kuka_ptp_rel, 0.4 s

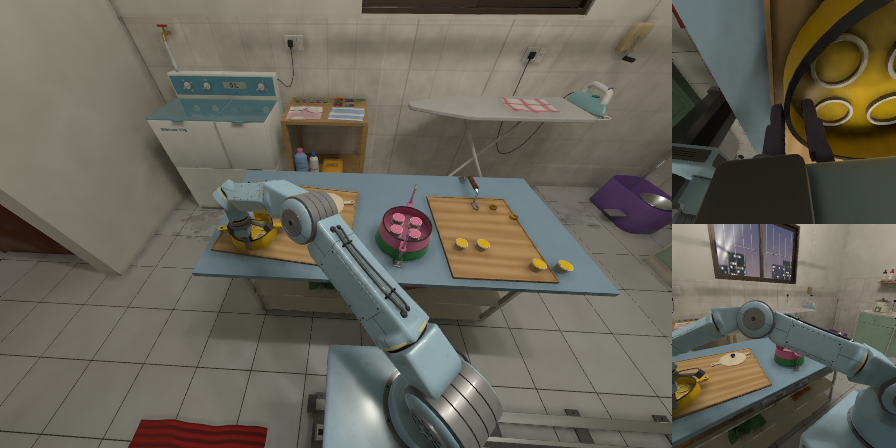R joints -40 65 23 53 -40 84 -64, 485 515 46, -15 -2 -99, 98 13 -15, 18. Torso joints 468. Base. Camera 19 188 675, 67 3 -74, 4 -100 0

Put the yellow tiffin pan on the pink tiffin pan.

PTP_REL {A1 -0.01, A2 0.61, A3 -0.02, A4 0.30, A5 0.20, A6 -1.09, A7 0.51}
